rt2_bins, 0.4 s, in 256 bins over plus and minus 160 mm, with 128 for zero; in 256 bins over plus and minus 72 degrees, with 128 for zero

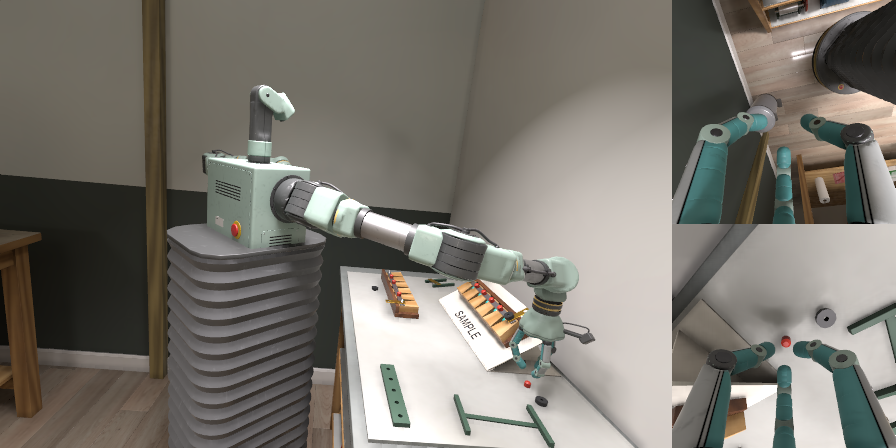R 413 -666 63, 2 1 -100, -94 33 -1, 25, tips 0 -20 147, 18 10 147, -18 11 146. L 355 382 198, 0 0 -100, -39 -92 0, 44, tips 0 30 147, 26 -15 147, -26 -15 147. Base. Camera -508 -913 547, 66 72 -21, 74 -66 9

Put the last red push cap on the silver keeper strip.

0 126 128 114 127 129 128 210 128 128 128 128 128 128 128 128 128 128 128 128 128 128 128 176 128 128 128 128 128 128 128 128 128 128 128 128
